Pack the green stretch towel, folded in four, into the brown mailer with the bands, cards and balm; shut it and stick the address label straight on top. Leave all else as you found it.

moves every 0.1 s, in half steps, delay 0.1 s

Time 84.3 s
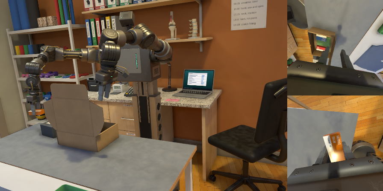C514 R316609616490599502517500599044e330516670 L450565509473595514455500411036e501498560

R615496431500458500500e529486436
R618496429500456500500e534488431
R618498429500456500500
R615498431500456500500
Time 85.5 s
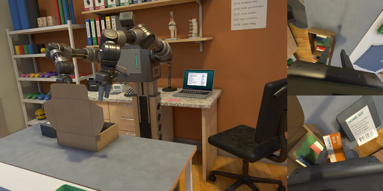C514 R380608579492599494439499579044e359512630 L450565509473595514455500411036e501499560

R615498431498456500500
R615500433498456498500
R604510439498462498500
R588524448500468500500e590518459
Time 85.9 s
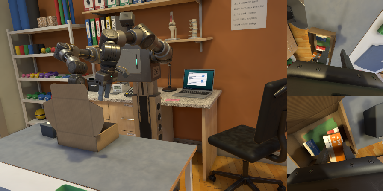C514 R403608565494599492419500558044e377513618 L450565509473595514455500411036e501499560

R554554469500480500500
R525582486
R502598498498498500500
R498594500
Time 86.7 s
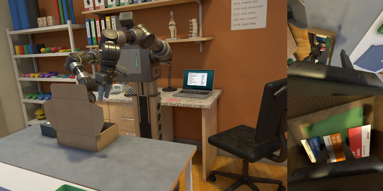C514 R415632558496600491411500545044e392531611 L450565509473595514455500411036e501499560

hold
hold
hold
hold
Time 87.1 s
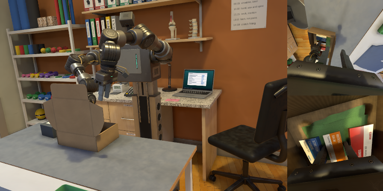C514 R415633558496600491411500545054e392532611 L450565509473595514455500411036e501499560

R500458500 L493520503
R498416500 L489538506
R498384500 L491536507
R495382503500498500497
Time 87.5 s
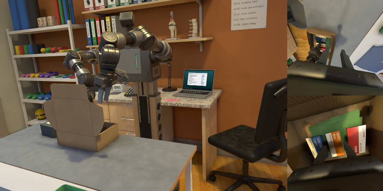C514 R415623558495599491411500545054e391526611 L449570510473595515455501411036e501500560

R480390511500480498500e467410525
R458404521500460498496
R433418533501440496500
R420428539499428494495
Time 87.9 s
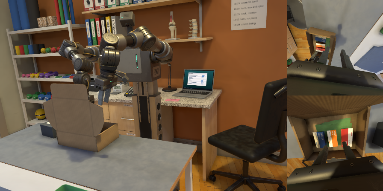C514 R410602561498599490404501529047e385509616 L449571510473595514455500411036e501501559

R413434544499424494500
R413434546499422494496
R416434542499420494500
R415434536497422493500
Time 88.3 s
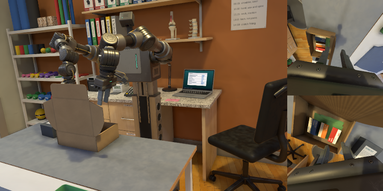C514 R393589569507599491402505479038e369497628 L449571510473595514455500411036e501501559

R411432521493424493500e453466559 L500500500
R411432509487428492500e457478551
R410432495483432491500e465490541
R414434483481438491500e479494525
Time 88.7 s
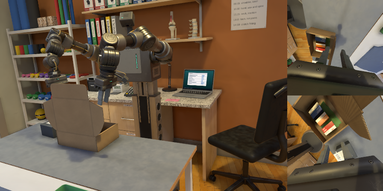C514 R376576572517598490425506434038e359490640 L449571510473595514455500411036e501501559

R418446468481446491500e498504500
R427464455483454491500e520518469
R441498433489470494500e544544433
R457526422
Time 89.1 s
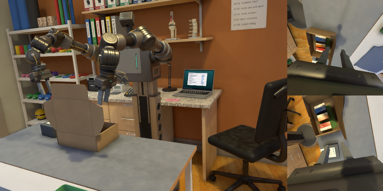C514 R361567566527595487452502412038e358490640 L449570510473595514455500411036e501501559

R478528439498496502500
R493516470
hold
hold
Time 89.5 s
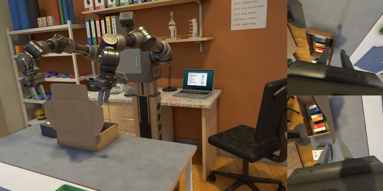C514 R357571556528595487455501411038e367499628 L449571509473595514455501411036e501501559

hold
hold
hold
R501502496 L503502496
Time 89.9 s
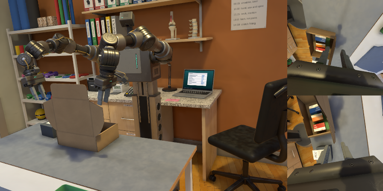C514 R356571556528595486455500411038e367499629 L449571510473595514455500411036e501501559

hold
hold
hold
hold
R509520497 L493520503
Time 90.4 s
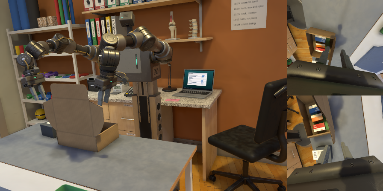C514 R356571556528595486455500411038e367500628 L449571510473595514455500411036e501501559

R513538496 L487540506
R517550495 L485552506
R513548494500502500500 L485548504500502500500
R511540496 L489540504
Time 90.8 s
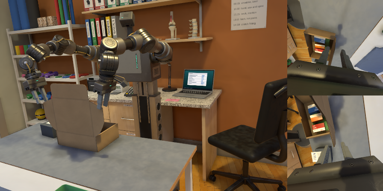C514 R359577555528595486455500411038e366502628 L447577510473595514455501411036e500505558

R509530497500502500462 L491528507500500502464
R506514499500500500500 L495516505
R504506501
hold
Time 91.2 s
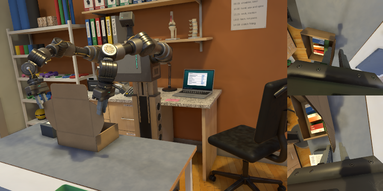C514 R360583554528595486454500411018e365506627 L445583511472595515454500411016e501509557

hold
hold
R500500502500504500500 L500500500500496500500
R507502509498520500500 L504500511498480500500
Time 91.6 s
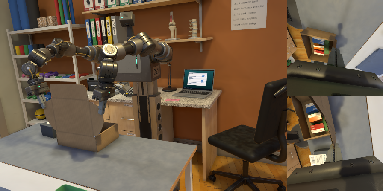C514 R361583555528595486454501411002e365506627 L445583511472595515454500411002e501509557

R513502518498540502500 L508502524498460500500
R520502526496552501500 L511502532498448502500
R524502526496556499500 L508502534497446504500
R525502522496554499500 L504502533499446504500
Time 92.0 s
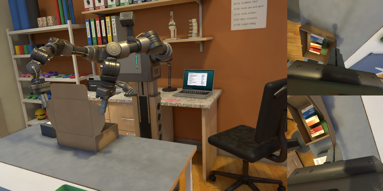C514 R363583558523595480436499423002e357504634 L447583515470595507474499403002e513507554

R527502521494554499500 L500502533499446506500
R529504519494554499500 L498502534497446506500
R531504518494554499500 L498502536497446508500
R534504516494554497500 L496504538497446508500
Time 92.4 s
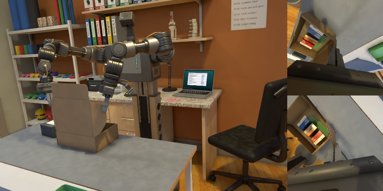C514 R367583562512594470413496451002e348505643 L447584521468594493510496401002e525509551

R534504514494554497500 L492504535499446508500
R534506512492554497500 L488506534499446508500
R535506510492552499500 L488506534497446508500
R535508508490552498500 L486506534496448510500
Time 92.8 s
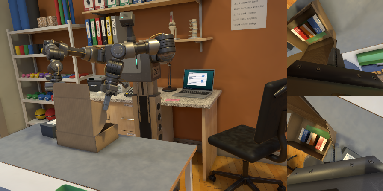C514 R373584565500593462401495487002e347506645 L446584528469593479546495411002e527511550

R535508506490552496500 L484506532496448510500
R536510502490552496500 L482508531496448511500e449480512
R536510502489552496500 L481508529496448511500e442462518
R536512502486550498500e546492457 L481510529496450513500e437462522
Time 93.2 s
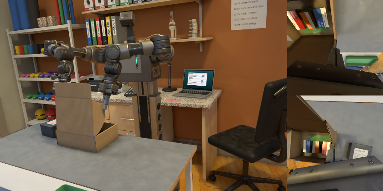C514 R380585566487590458403497522002e351507640 L444585534473590465575497433002e521511551

R536514504484546499500e554480457 L485512530491452515500e431468525
R532526514475534506500e552482460 L496524534480464519500e439480522
R530538527465520514500e554490459 L508534538468480521500e435488523
R524550539458506521500e564506448 L518546540458494521500e422504527
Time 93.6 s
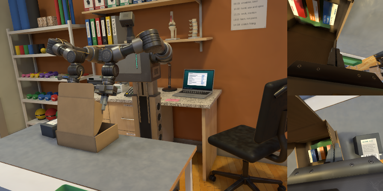C514 R386588567474584453414502551002e360504632 L441588540477584451592502460002e509505555

R520552540459498523500e586514436 L522548536456504519500e402514536
R512536526475494518500e572514449 L514534523470506511500e424516529
Re541506475 L507516509e460506518
hold
